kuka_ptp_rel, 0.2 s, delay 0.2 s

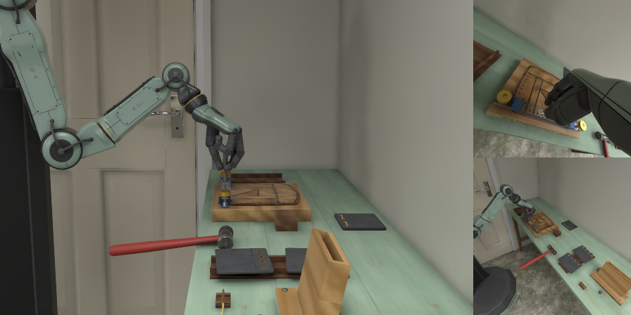R joints -64 9 119 -14 -93 18, 332 448 931, 0 0 -100, 76 66 0, 3, tips 20 44 148, 31 67 150, 9 67 150, -13 51 68. Torso joints 664. Base. Camera 1588 -480 1210, -78 60 -16, 61 79 0

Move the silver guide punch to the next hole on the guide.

PTP_REL {A1 0.06, A2 -0.02, A3 -0.05, A4 0.02, A5 0.08, A6 -0.04}
GRIP(0.0)
SET_thumb({thumb_x 0.1, thumb_y 0.9, thumb_z -0.1})
SET_index({index_x -0.1, index_y -1.1, index_z -0.5})
SET_middle({middle_x 0.1, middle_y -1.2, middle_z -0.7})
